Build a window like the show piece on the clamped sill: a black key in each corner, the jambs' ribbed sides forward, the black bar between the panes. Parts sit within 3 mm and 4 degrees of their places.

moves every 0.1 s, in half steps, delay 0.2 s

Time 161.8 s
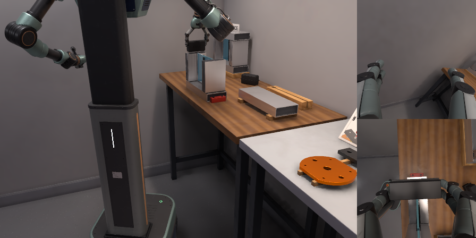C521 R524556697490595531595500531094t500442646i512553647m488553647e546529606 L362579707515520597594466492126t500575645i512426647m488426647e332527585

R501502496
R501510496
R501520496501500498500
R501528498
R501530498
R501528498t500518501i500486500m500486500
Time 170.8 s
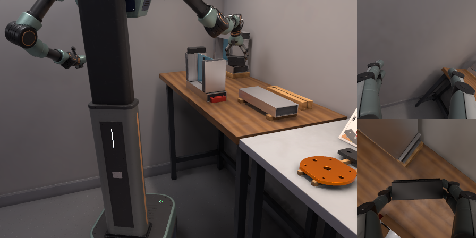C521 R587584718513595529586504448093t500446646i512556647m488556647e544528629 L362579707515520597594466492126t500575645i512426647m488426647e332527585

hold
B497499500
B490497500
B480495500
B470492500
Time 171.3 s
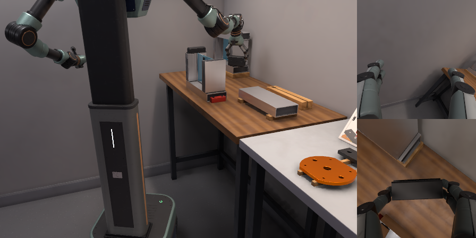C521 R587584718513595529586504448093t500446646i512556647m488556647e544528629 L362579707515521597594466492126t500575645i512426647m488426647e332527585

B460490500
B451487501
B444485501
B440484501
B436483500
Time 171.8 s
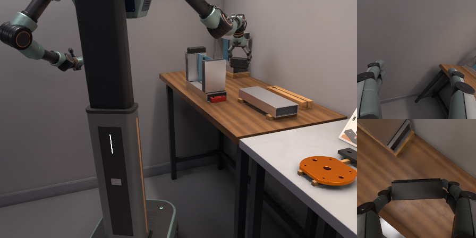C521 R588584700513595529586504448093t500446646i512556647m488556647e546528610 L363579689515521597594466493126t500575645i512426647m488426647e333527566

B435483500
B433482501
B435483501
B437483501
B443485500
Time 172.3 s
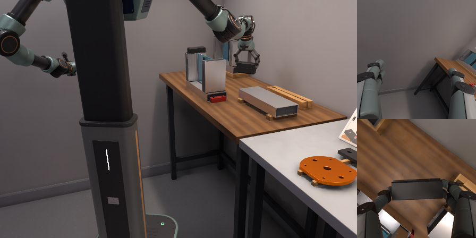C521 R592584665513595529586504449093t500446646i512556647m488556647e549528577 L367579654515520597594466493126t500575645i512426647m488426647e337527532

B450487500
B458489500
B466491501
B477494501
B487496500
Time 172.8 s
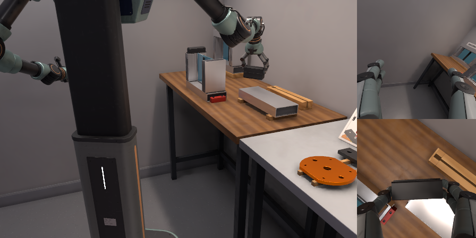C521 R594584635513595529586504449093t500446646i512556647m488556647e552528547 L370579623515520597594466493126t500575645i512426647m488426647e340527502

R498500506498500499500
hold
hold
hold
hold
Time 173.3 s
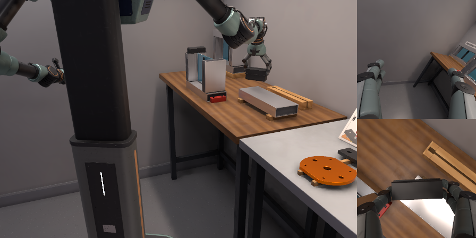C521 R595584629513595529586504449093t500446646i512556647m488556647e553528540 L370579617515520597594466493126t500575645i512426647m488426647e341527495

hold
hold
hold
hold
hold
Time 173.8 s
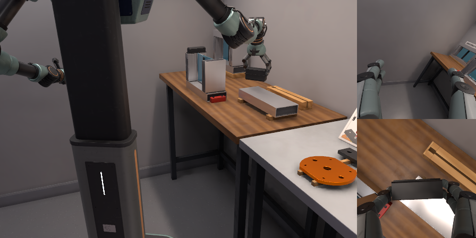C521 R595584629513595529586504449093t500446646i512556647m488556647e553528540 L370579617515520597594466493126t500575645i512426647m488426647e341527495

R493486502500496500500
R484472503500490500500
R472450510500482500500
R457430516499472502500
R442412523501464503500
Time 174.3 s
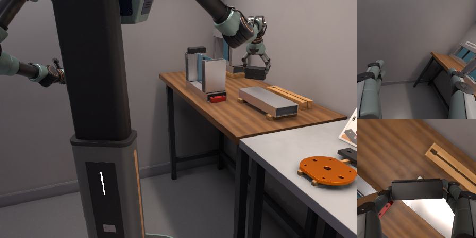C521 R594582630512595529587504451093t500446646i512556647m488556647e553527540 L370579617515521597594466493126t500575645i512426647m488426647e341527495

R432406522501460503500
R418404520502458501500
R410414513503456499500
R399434507503456499500
R394454503503456499500
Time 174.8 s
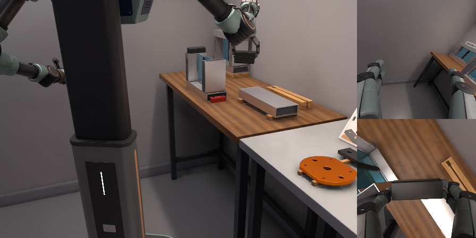C521 R579561635502595532598504481093t500446646i512556647m488556647e554525543 L370579617515521597594466493126t500575645i512426647m488426647e341527495

R393480499503458497500
R396502496503460497500
R416518494503468499500
R443522494503476499500
R470518495
